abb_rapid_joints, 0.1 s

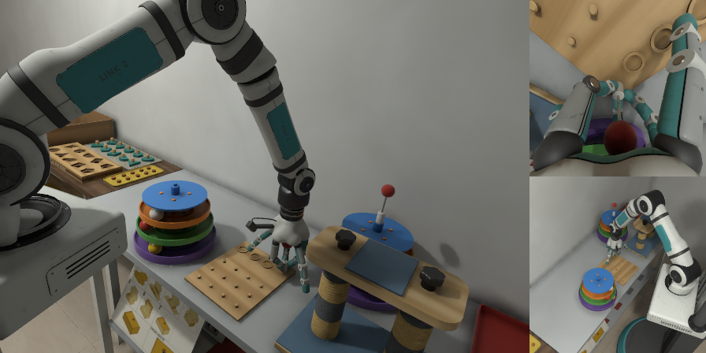R joints 34 49 101 0 30 -11, 501 -299 33, 0 0 -100, 92 -40 0, 13, tips 0 -13 145, 100 -32 139, 9 12 146, -9 12 146, -100 -33 139. Torso joints 746. Base. Camera -172 -459 583, 86 31 -40, 37 -92 9
MoveAbsJ [34.2,49.1,100.6,-0.1,29.9,-10.6], vmax, fine, tool0;
g_MoveTo 12.6;
Set_thumb [0.0,-12.8,145.5];
Set_index [100.2,-32.3,139.4];
Set_middle [8.7,12.4,146.0];
Set_ring [-8.8,12.2,145.9];
Set_little [-99.8,-32.8,139.0];
Set_torso [745.7];
Set_base [0.0,0.0,0.0];

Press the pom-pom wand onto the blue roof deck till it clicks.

MoveAbsJ [34.2,47.9,101.1,0.0,30.6,-10.6], vmax, fine, tool0;
g_MoveTo 0.0;
Set_thumb [0.0,3.8,135.2];
Set_index [94.4,-30.4,143.3];
Set_middle [-0.2,-0.4,136.5];
Set_ring [0.0,-1.0,136.7];
Set_little [-93.7,-29.8,143.1];
